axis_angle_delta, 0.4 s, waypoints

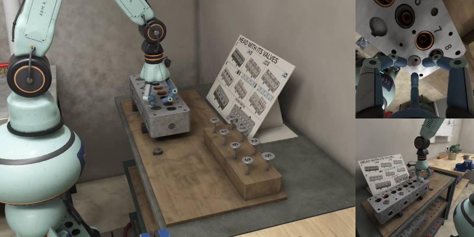R 362 28 141, -1 0 -100, 33 -94 -1, 34, tips 0 -25 132, 21 13 132, -21 12 132. Base. Camera 147 -1128 681, 21 86 -45, 97 -26 -4

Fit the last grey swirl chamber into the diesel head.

position: 0.0 0.0 0.2; rotation: -0.02 0.52 0.85 0.1; gripper: 2.6; thumb: 0.0 0.4 0.1; index: -0.3 -0.2 0.1; middle: 0.3 -0.1 0.1
base: -0.1 0.0 0.0
